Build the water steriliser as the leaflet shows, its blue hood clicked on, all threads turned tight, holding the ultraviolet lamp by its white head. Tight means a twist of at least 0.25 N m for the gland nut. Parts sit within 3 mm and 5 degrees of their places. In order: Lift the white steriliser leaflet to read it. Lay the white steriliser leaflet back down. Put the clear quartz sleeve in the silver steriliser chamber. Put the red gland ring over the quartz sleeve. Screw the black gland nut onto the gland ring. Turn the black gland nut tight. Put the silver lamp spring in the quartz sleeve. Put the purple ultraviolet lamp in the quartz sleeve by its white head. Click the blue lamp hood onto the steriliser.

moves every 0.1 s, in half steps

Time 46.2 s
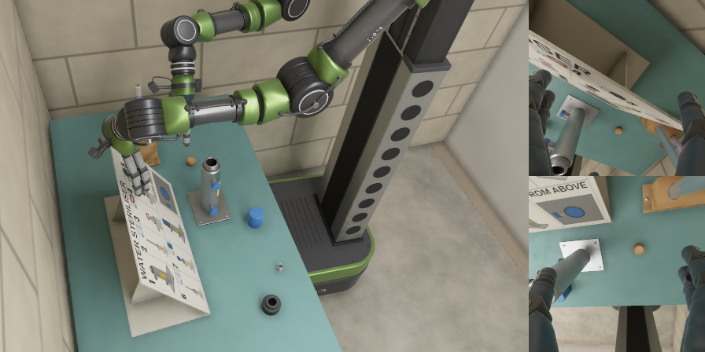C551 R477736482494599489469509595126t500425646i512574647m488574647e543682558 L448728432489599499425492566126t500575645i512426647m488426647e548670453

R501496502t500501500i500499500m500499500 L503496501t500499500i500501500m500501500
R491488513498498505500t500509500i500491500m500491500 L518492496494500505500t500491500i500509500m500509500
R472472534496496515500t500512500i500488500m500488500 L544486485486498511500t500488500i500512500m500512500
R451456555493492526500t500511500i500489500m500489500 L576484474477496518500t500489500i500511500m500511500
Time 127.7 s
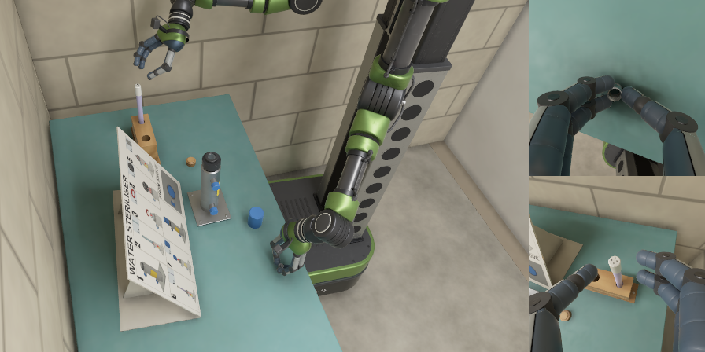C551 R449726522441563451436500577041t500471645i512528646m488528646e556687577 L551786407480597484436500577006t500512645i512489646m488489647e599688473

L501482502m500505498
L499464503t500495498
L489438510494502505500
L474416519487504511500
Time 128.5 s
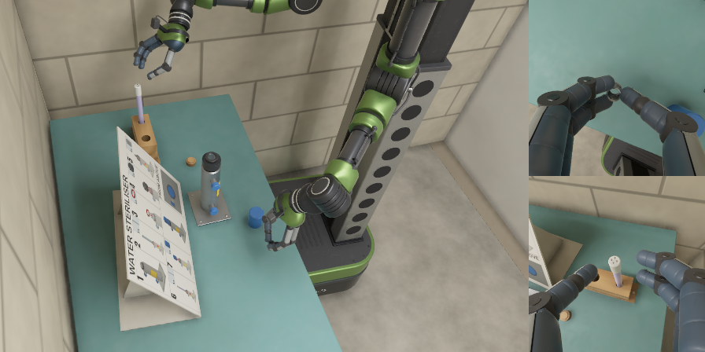C551 R449726522441563451436500577041t500471645i512528646m488528646e556687577 L540765415473593475439503579005t500512645i512489646m488489647e607687486

L422402563492506506500
L423404566496508502500
L426404567
L429404573503506496500
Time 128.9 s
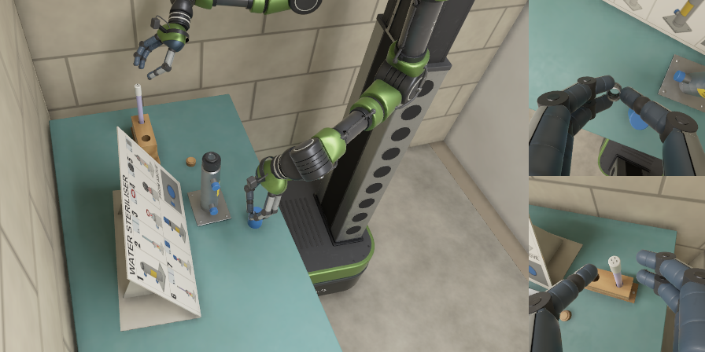C551 R449726522441563451436500577041t500471645i512528646m488528646e556687577 L527749425471592473442506581005t500512645i512489646m488489647e614686487

L428406575505506493500
L428408580509506491500
L428416580510506488500
L431424578512506488500
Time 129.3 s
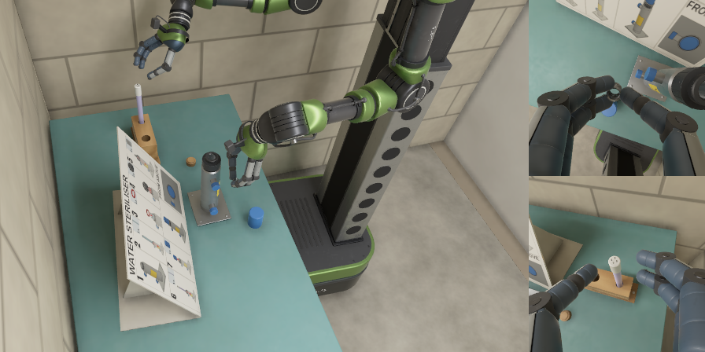C551 R449726522441563451436500577041t500471645i512528646m488528646e556687577 L514733439475594477444506583005t500512645i512489646m488489647e612687480

L439438567514506487500
L451452555514504487500
L470470535
L486484518
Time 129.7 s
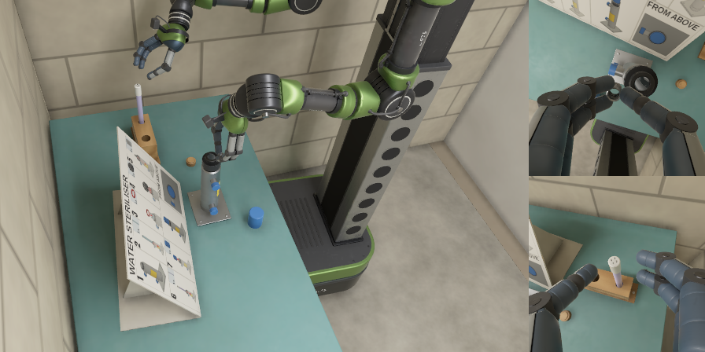C551 R449726522441564451436500577041t500471645i512528646m488528646e556687577 L505725449482597484447505585005t500512645i512489646m488489647e603688474

hold
hold
hold
L487500515
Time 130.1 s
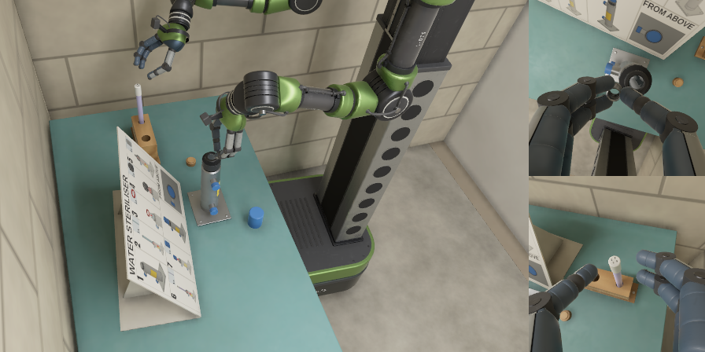C551 R449726522441563451436500577041t500471645i512528646m488528646e556687577 L505724450483597484447504585005t500512645i512489646m488489647e602688474

L474504528502502499500
L470510535
L476514529
L486520518
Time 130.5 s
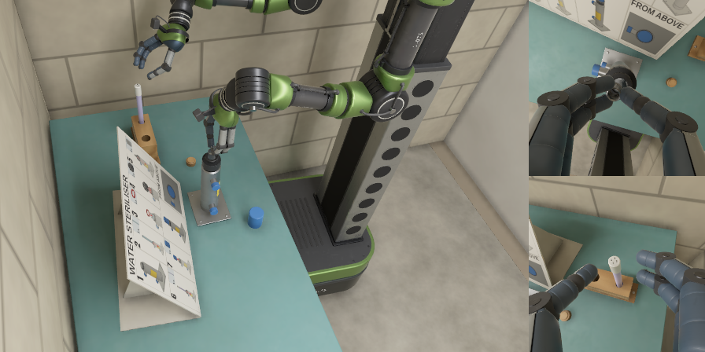C551 R449726522441564451436500577041t500471645i512528646m488528646e556687577 L500726454483597485448504585005t500512645i512489646m488489647e599688473

L495522509
L502524504
L503520501
L502512499
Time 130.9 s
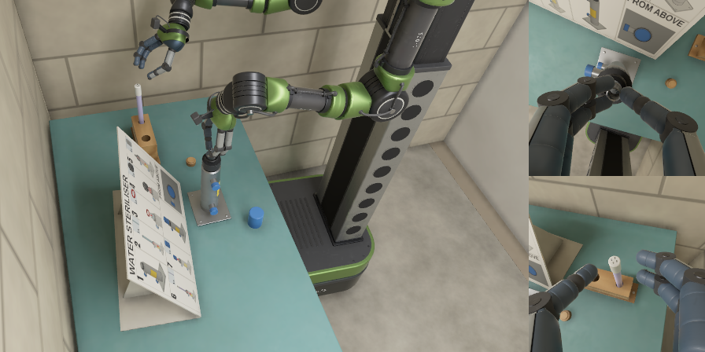C551 R449726522441563451436500577041t500471645i512528646m488528646e556687577 L499730455483597485448504585005t500512645i512489646m488489647e600688473

hold
L503500501
hold
hold
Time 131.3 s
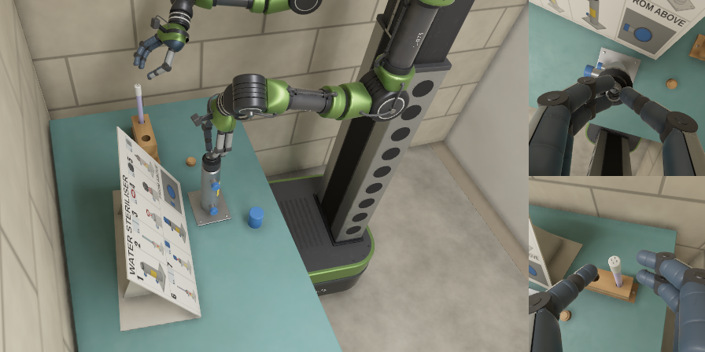C551 R449726522441563451436500577041t500471645i512528646m488528646e556687577 L499731455483597485448504585005t500511644i512489646m488489647e600688473

R494520487t500505500i500496500m500495500 Lt500498500i500503499m500503499
R488544475 L500496500t500501500i500501500m500501500
R483558470t500501500i500500501m500500501 Lt500502500i500498500m500498500
R481552476t500503500i500497500m500498500 L500492500t500502500i500497500m500497500
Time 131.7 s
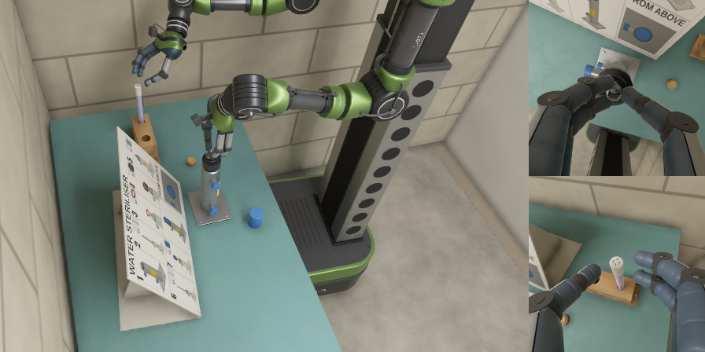C551 R447732518441563451436500577033t500475645i512525646m488525647e553687576 L499731455483597485448504585008t500513645i512489646m488488647e600688473

R486542485t500501500i500498500m500499500 L503482501t500503500i500495500m500496500
R490532489t500503499m500497499 L504468500t500508500i500491500m500491500
R496518495t500500501m500499500 L512452497500504504500t500516500i500484500m500483500
Rt500499500 L522446489503510510500t500523500i500478500m500477500
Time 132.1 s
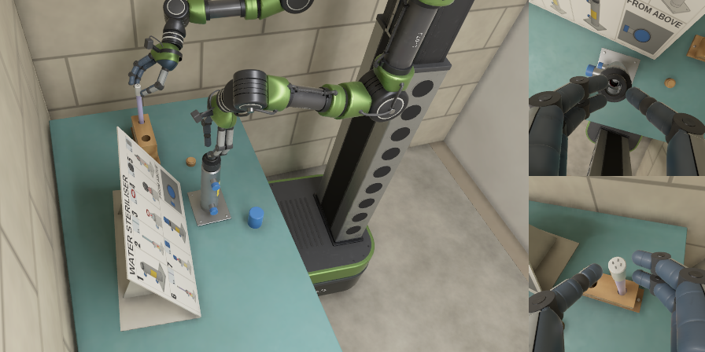C551 R445739516441564451436500577031t500476645i512524647m488523646e550686575 L499728455483597485448504585019t500518645i512482646m488482647e600688473

L547464473503520516500t500520500i500480500m500480500
L572490456503528521500
L588524444502532523500
L589548441502532526500
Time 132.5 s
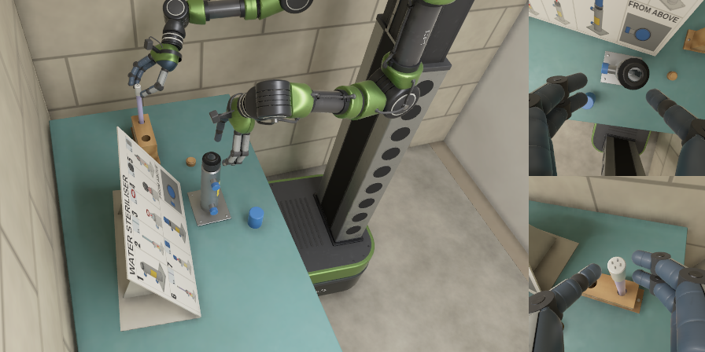C551 R445739516441563451436500577032t500475645i512524647m488524647e549686575 L509724449470595491461497592062t500540645i512461646m488461647e608688478

R502498499 L585570445500532527500
L580584454498532528500
L576592465495532527500
L575598475495532527500
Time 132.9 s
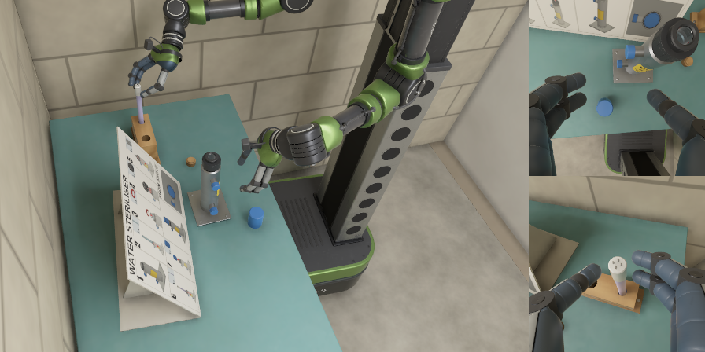C551 R445740516441563451436500577032t500475645i512524647m488524647e549686575 L523738441453588498480492598064t500541645i512460646m488460647e612687486

L573600486493532528500
L572602498493532526500
R503496501 L567598510492532524500
L559592516491530522500
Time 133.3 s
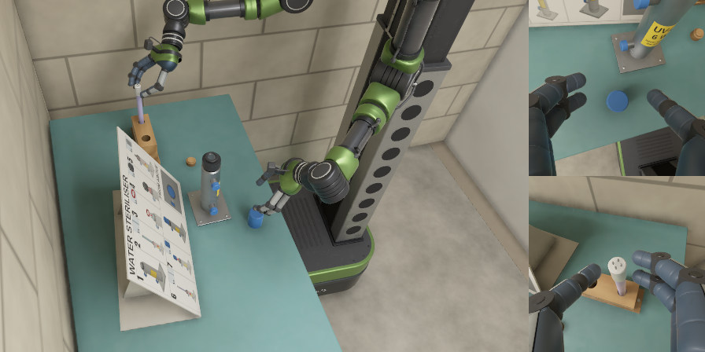C551 R445740516441563451436500577032t500475645i512524647m488524647e549686575 L533753439441581504498493600064t500541645i512460646m488460647e609686490

L542578517492526520500
L528562515492520515500
L513536509494512510500
L507516505
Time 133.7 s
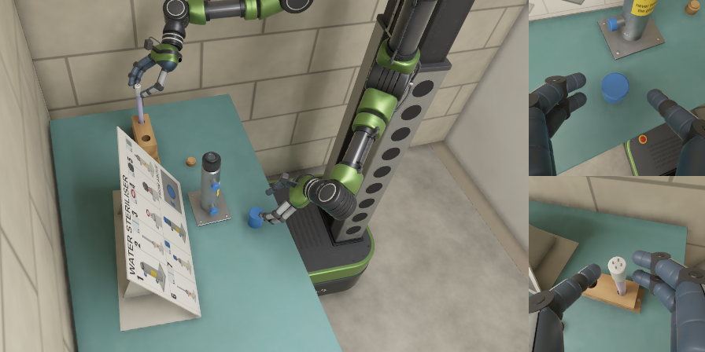C551 R445739516441564451436500577032t500475645i512524647m488524647e549686575 L540766442433574510513498599064t500541645i512460646m488460647e606687489

hold
L501498502
hold
Rt500503500i500496500m500496500
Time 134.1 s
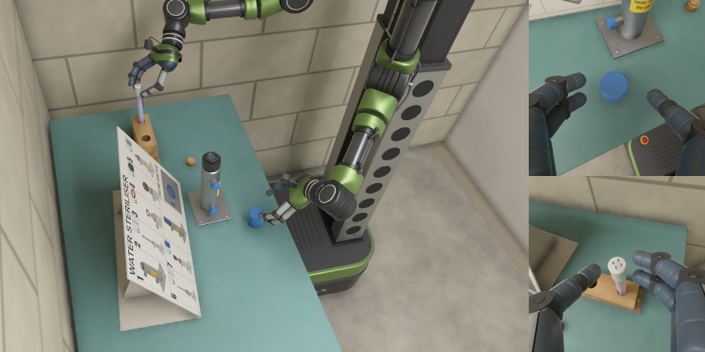C551 R445739516441563451436500577032t500475645i512524647m488524647e549686575 L540768442432573510514499599064t500541645i512460646m488460647e607687489

Rt500504500i500495500m500495500
Rt500504500m500495500
Rt500504500i500495500m500495500
Rt500504500i500495500m500495500
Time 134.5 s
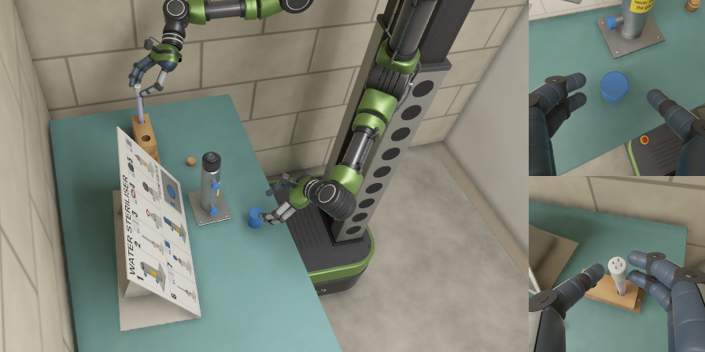C551 R445739516441563451436500577023t500479645i512519647m488518647e549686575 L540768442433573510514499599064t500541645i512460646m488460647e607687489

Rt500504500i500495500m500495500
Rt500504500i500495500m500495500
Rt500504500i500495500m500495500
Rt500499500i500495500m500499500
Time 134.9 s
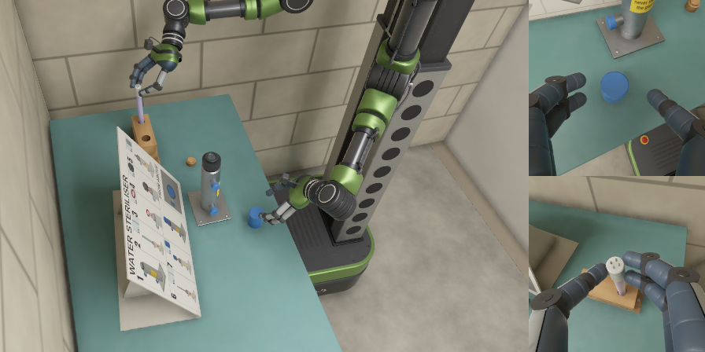C551 R445739516441563451436500577014t500483646i512513647m488514647e549686575 L540768442433573510514499599064t500541645i512460646m488460647e607687489

Rt500502499i500499499m500498499
Rt500506498i500496498m500495498
Rt500511496i500494497m500493497
R503494501t500511496i500493497m500492497
R503480501i500492497
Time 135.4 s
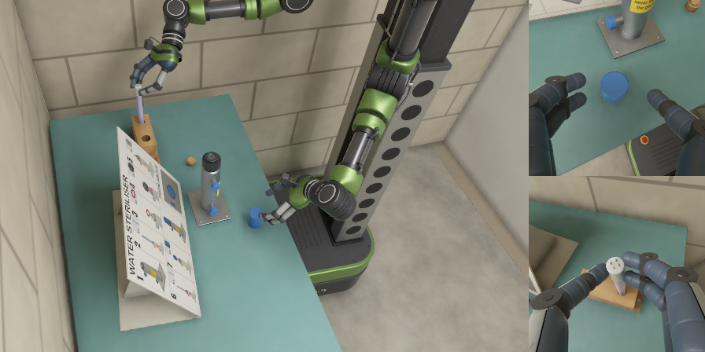C551 R445739516441564451436500577012t500484645i512513646m488513646e549686575 L540768442433573510514499599064t500541645i512460646m488460647e607687489

R502460499m500492497
R500430500
R504406498500498500500
R513388489
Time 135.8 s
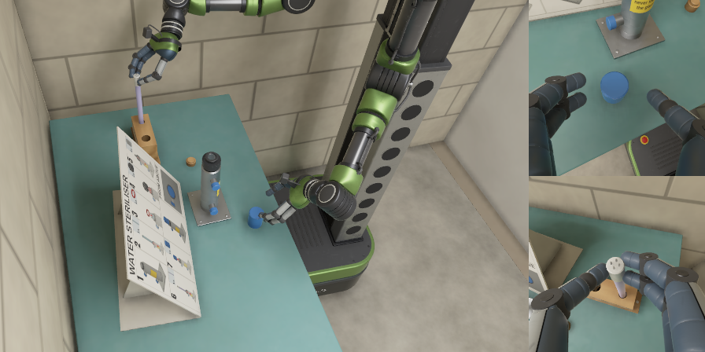C551 R444730516441564451436500577012t500484645i512512646m488513646e550686575 L540768442433573510514499599064t500541645i512460646m488460647e607687489

R524382477
R545388456502500499500
R561398437
R574410424502500499500
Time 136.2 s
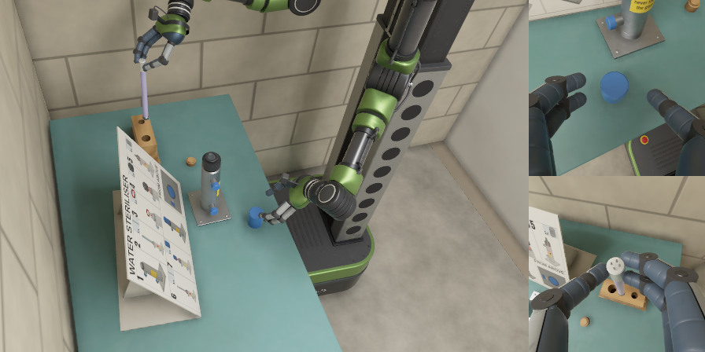C551 R452709508441565451436499577011t500484645i512512646m488513646e554687575 L540768442433573510514499599064t500541645i512460646m488460647e607687489

R580418417
R581424414
R582428413499500498500
R583432411501500497500
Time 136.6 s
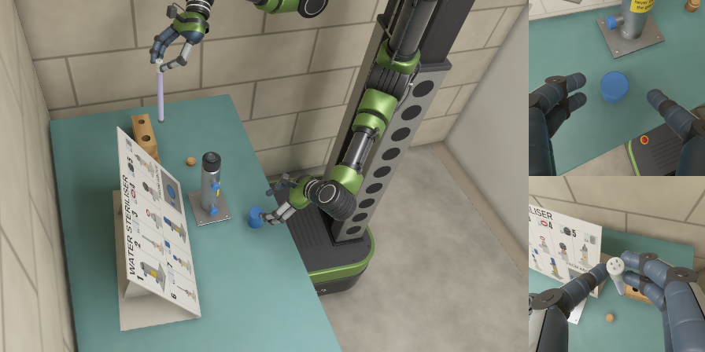C551 R464698495441565452436499577011t500484645i512512646m488513646e559687573 L540768442433573510514499599064t500541645i512460646m488460647e607687489

R585434410
R585436410
R587438409500498500500
R589442408499498498500
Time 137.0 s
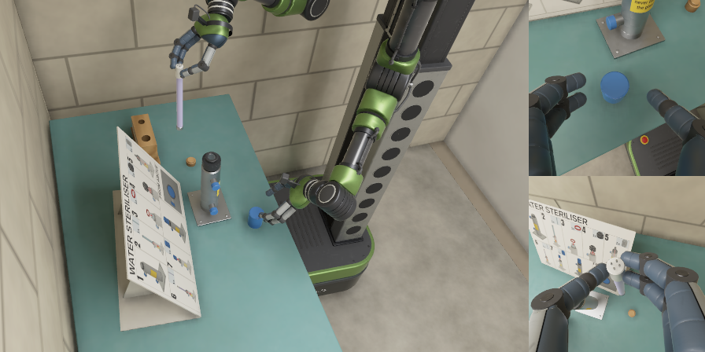C551 R480686477442566453436499577011t500484645i512512646m488513646e559687570 L540768442433573510514499599064t500541645i512460646m488460647e607687489

R590448407501498497500
R589458408
R586470411
R577486425
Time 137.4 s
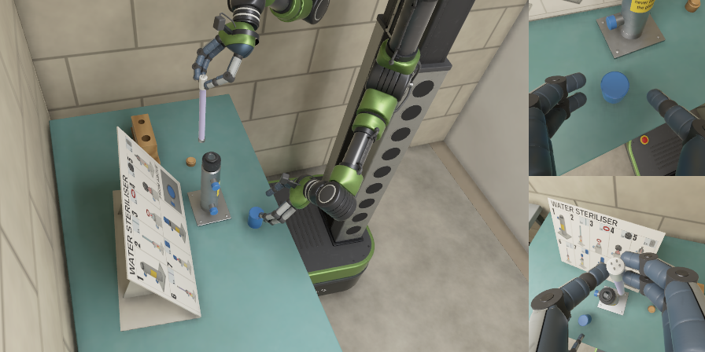C551 R493680463443567453436499577011t500484645i512512646m488513646e558686563 L540768442433573510514499599064t500541645i512460646m488460647e607687489

R562498441
R541502465
hold
hold
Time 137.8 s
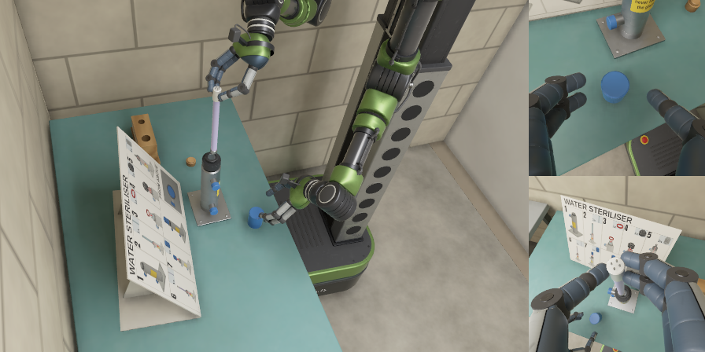C551 R501681455443567453436499577011t500484645i512512646m488513646e560686560 L540768442433573510514499599064t500541645i512460646m488460647e607687489

hold
hold
hold
R499502503
R497510504502500499500
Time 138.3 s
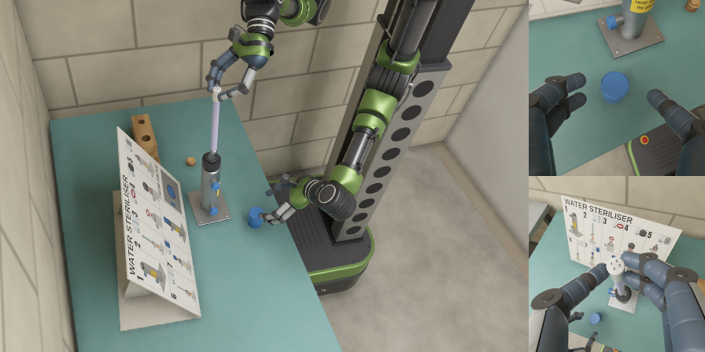C551 R501681455443567453436499577011t500484645i512512646m488513646e560686560 L540768442433573510514499599064t500541645i512460646m488460647e607687489

R495518504
R497522504
R499524503
R502522504
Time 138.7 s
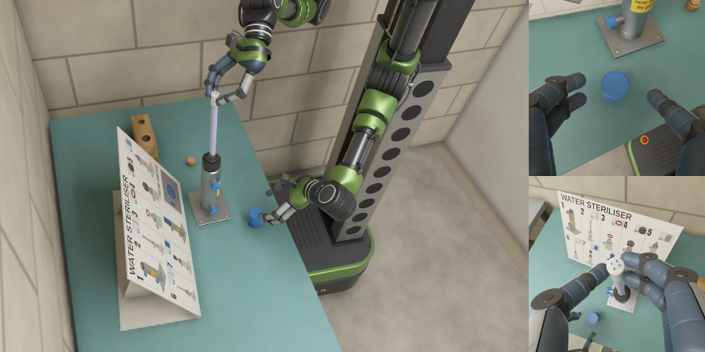C551 R500685455443568453436499577011t500484645i512512646m488513646e560686561 L540768442433573510514499599064t500541645i512460646m488460647e607687489

R502514504
hold
hold
hold
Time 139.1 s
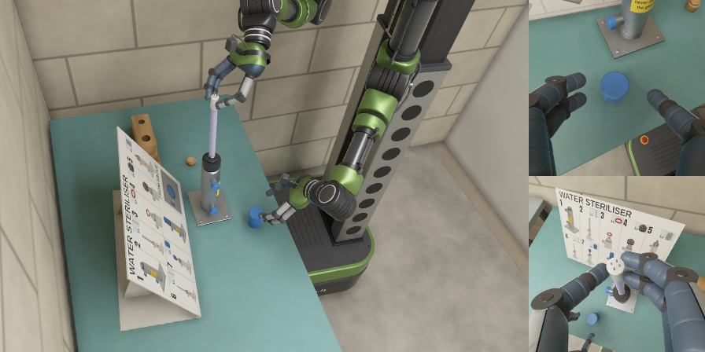C551 R500687455443568453436499577011t500484645i512512646m488513646e560686562 L540768442433573510514499599064t500541645i512460646m488460647e607687489

hold
R504518503498500501500
R504540505
R505564506
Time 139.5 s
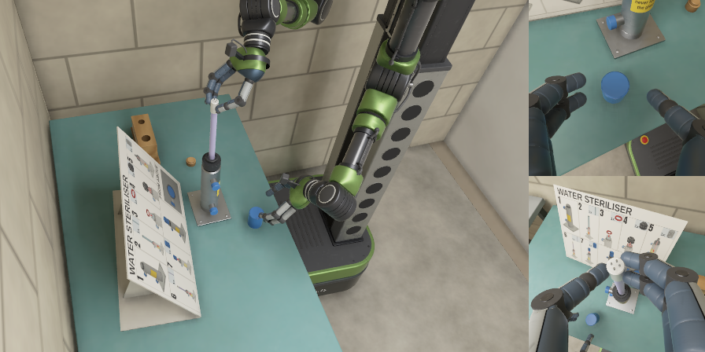C551 R500690455443567453436499577011t500484645i512512646m488513646e561686563 L540768442433573510514499599064t500541645i512460646m488460647e607687489

R503572505498500501500
R503582505
R502586504
R502590504
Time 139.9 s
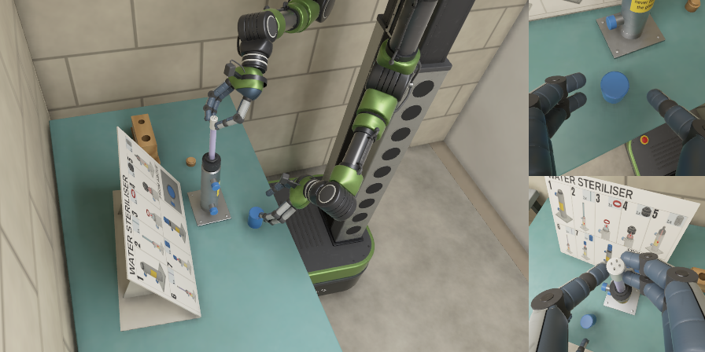C551 R500706455443567453436499577011t500484645i512512646m488513646e564687567 L540768442433573510514499599064t500541645i512460646m488460647e607687489

R504592503
R504590503
R504588503
R504572503
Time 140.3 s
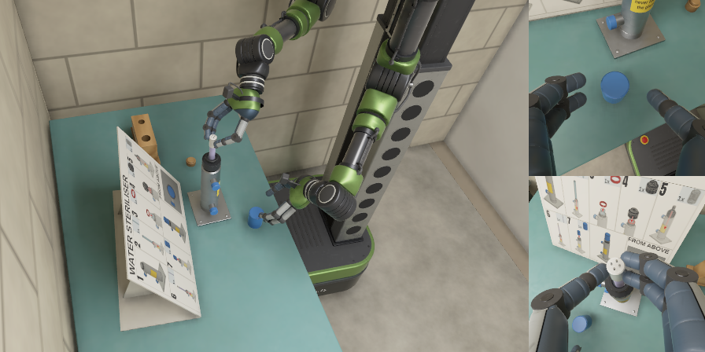C551 R501722455443567453436499577011t500484645i512512646m488513646e565688570 L540768442433573510514499599064t500541645i512460646m488460647e607687489

R502556504
R502538504
R502528504
hold
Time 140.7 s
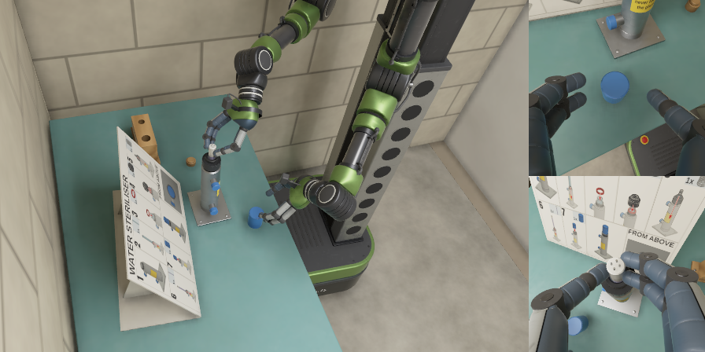C551 R501730456443567452436500577011t500484645i512512646m488513646e565688570 L540768442433573510514499599064t500541645i512460646m488460647e607687489

R504506503
hold
hold
hold
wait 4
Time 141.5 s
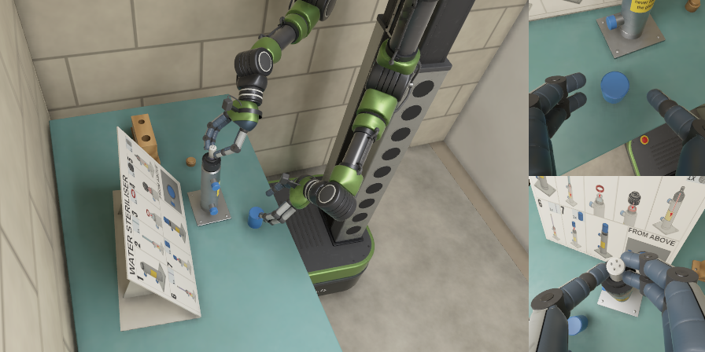C551 R501730456443567452436500577011t500484645i512512646m488513646e565688570 L540768442433573510514499599064t500541645i512460646m488460647e607687489

R501494502t500507498i500494498m500493498 L490524503t500497500i500503500m500503500
Rt500503499i500498499m500497499 L479548503i500502500m500502500
Rt500499500i500501500m500501500 L476560505t500494500i500505500m500505500
R500492500t500498500i500502500m500502500 L478554504t500499500i500501500m500501500
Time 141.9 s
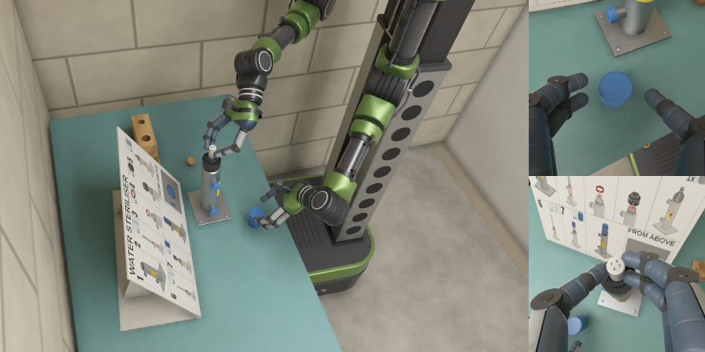C551 R501730456443567452436500577013t500483645i512513646m488513647e565688570 L537774442433573510514499599058t500538645i512462646m488462647e605688485

R503478501t500497500i500503500m500503500 L484544503t500496500i500503500m500503500
R503462505t500496500i500504500m500504500 L488532503t500500501i500501500m500501500
R505446524500502500500t500492500i500509500m500509500 L495518503t500496500i500503500m500503500
R507444546501504497500t500495500 Lt500501500i500501500m500501500
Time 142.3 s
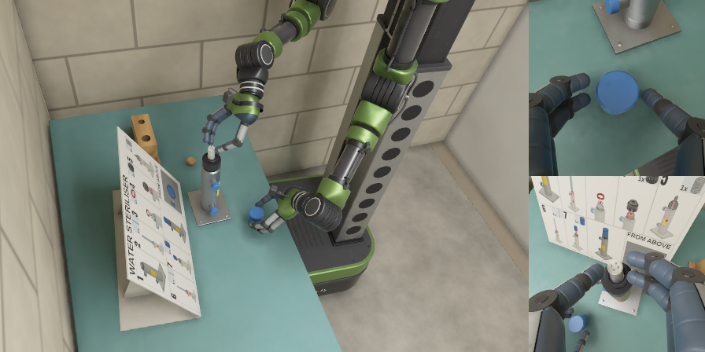C551 R501725456443567453436500577022t500479645i512518646m488518647e566688571 L535781443432573510514499599054t500535646i512464647m488464647e603688480

R507470579503506496500 L502500504
R509506605504510494500t500499500i500503500
R509542618505512496500
R508562616503514496500
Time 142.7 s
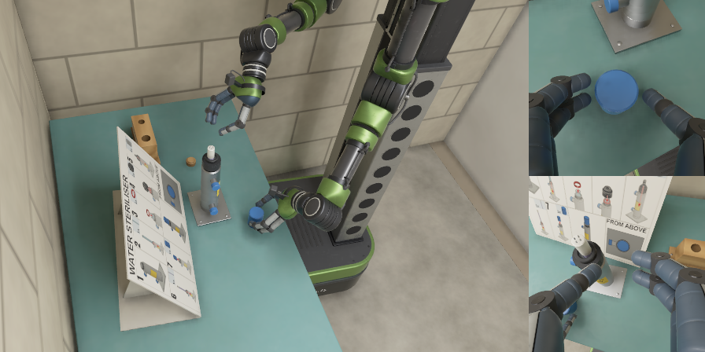C551 R502724472443569457440500580031t500475645i512524647m488523647e572688581 L535782443433573510514499599054t500536645i512465647m488465647e603688480

R507574610503514496500
R505574602501514497500
R504566587502512499500
R503552570502510499500
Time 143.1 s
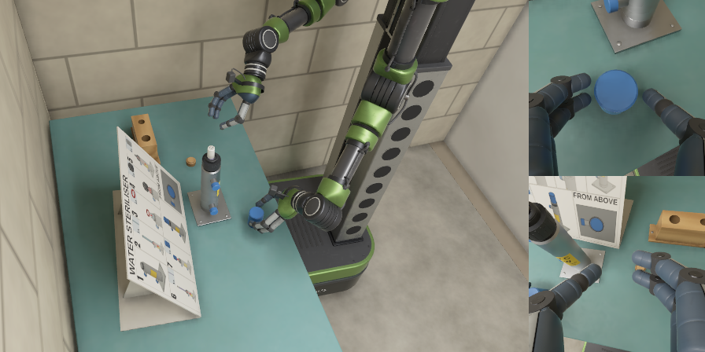C551 R503738491441571462447500584032t500475645i512524647m488524647e581687592 L535782443433573510514499599054t500536645i512465647m488465647e603688480

R501530544
R502514521500504500500
R501502506
hold
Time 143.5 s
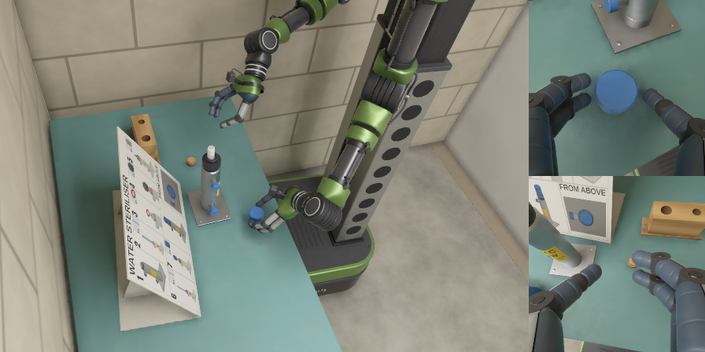C551 R503741495440571464448500586032t500475645i512524647m488524647e584687594 L535782443433573510514499599054t500536645i512465647m488465647e603688480

hold
Lt500496500i500504500m500504500
Lt500495500i500505500m500505500
Li500505500m500505500
Lt500495500i500505500m500505500
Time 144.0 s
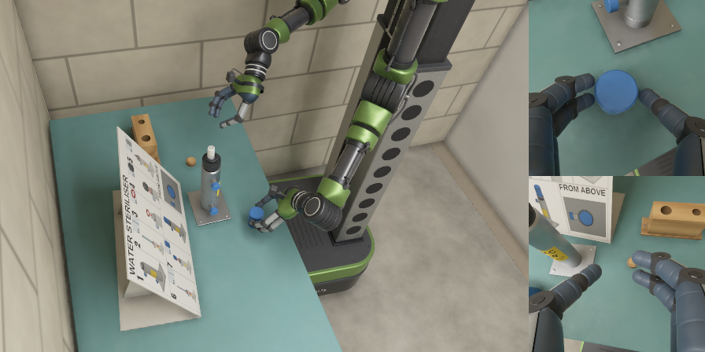C551 R503741495440571464448500586032t500475645i512524647m488524647e584687594 L535782443433573510514499599045t500532645i512469647m488469647e603688480

Lt500495500i500505500m500506500
Lt500495500i500505500m500506500
Lt500495500i500505500m500506500
Lt500501500i500505500m500501500
Lt500491498i500506499m500507498
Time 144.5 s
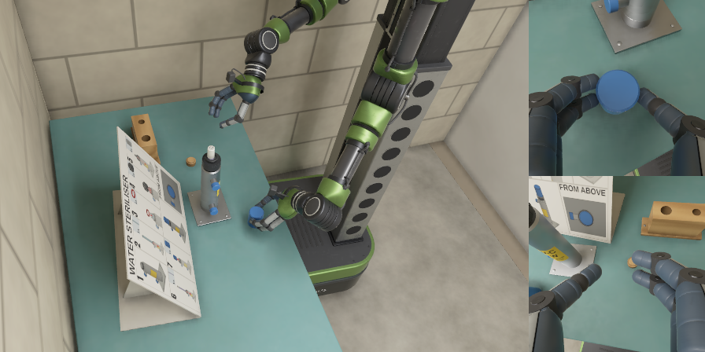C551 R503741495440571464448500586032t500475645i512524647m488524647e584687594 L535782443433573510514499599038t500529646i512474647m488474647e603688480

Lt500481494i500513496m500515495
L501496502t500473489i500518493m500520493
L500484500t500475490i500519493
L500466500t500475490i500520493m500521493
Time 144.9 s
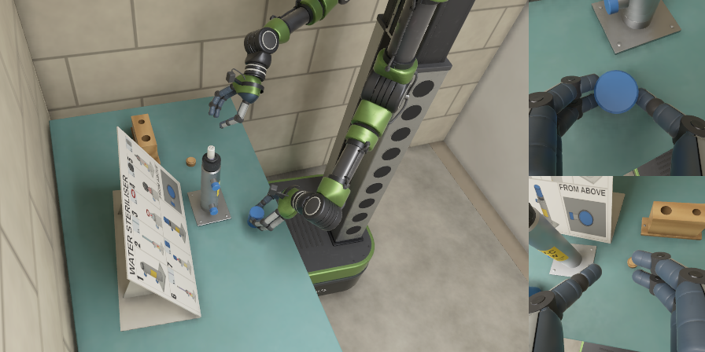C551 R503741495440571464448500586032t500475645i512524647m488524647e584687594 L535781443433573510514499599033t500525644i512475646m488475647e603688480

L496436502t500476491i500521493m500522493
L493410504
L481388502
L470378503499500498500
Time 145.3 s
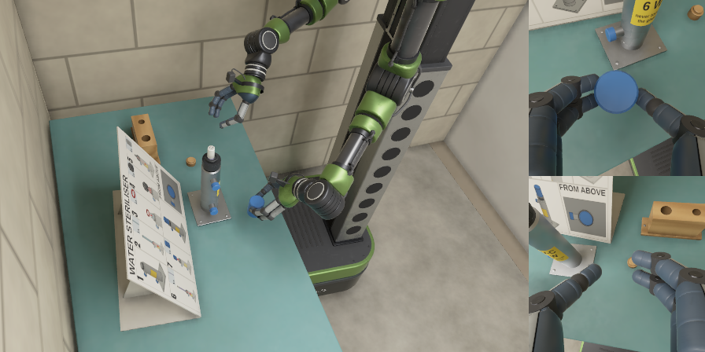C551 R503741495440571464448500586032t500475645i512524647m488524647e584687594 L533766443433574510514499599033t500525644i512475646m488475647e607687486

L461374506499498498500
L456372506499498498500
L455372508499496498500
L456370510497496499500
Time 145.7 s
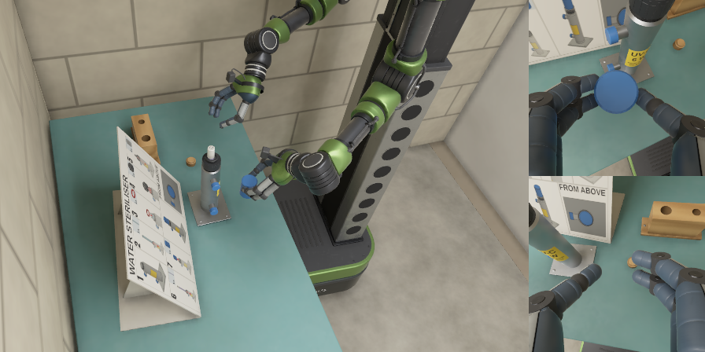C551 R503741495440571464448500586032t500475645i512524647m488524647e584687594 L526747444434575508513500599033t500525644i512475646m488475647e611686489

L458372514497496499500
L459372516497496499500
L460376517497496499500
L462382518496496497500
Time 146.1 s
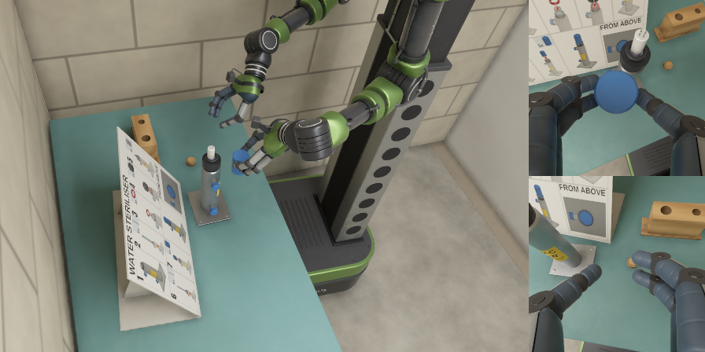C551 R503741495440571464448500586032t500475645i512524647m488524647e584687594 L519726446436576505510502599033t500525644i512475646m488475647e613686487

L469398518497496499500
L477418516497496499500
L487450511
hold
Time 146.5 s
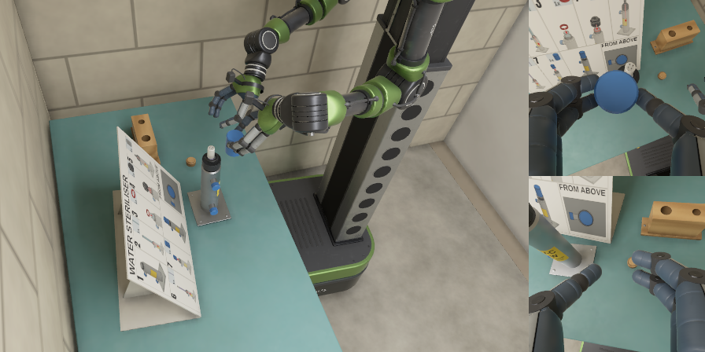C551 R502741495440571464448500586032t500475645i512524647m488524647e584687594 L514711448437577502507504600033t500525644i512475646m488475647e612687484

L501492502
hold
hold
L480498510
L459498520
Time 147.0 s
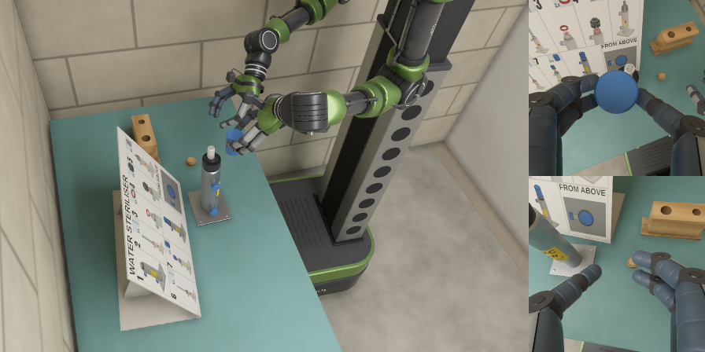C551 R503741495440571464448500586032t500475645i512524647m488524647e584687594 L513711449436577502508504600033t500525644i512475646m488475647e612687483

L441498529
L437500531
L448508525
L464516518501500502500
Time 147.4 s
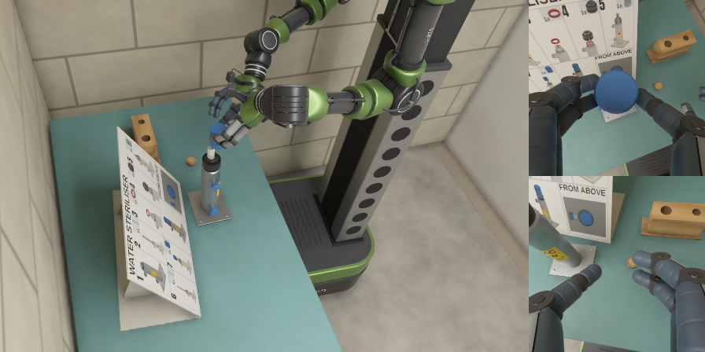C551 R502741495440571464448500586032t500475645i512524647m488524647e584687594 L503711453437577502508504600033t500525644i512475646m488475647e608688478

L483522511
L494528505
L501532502
L503536501
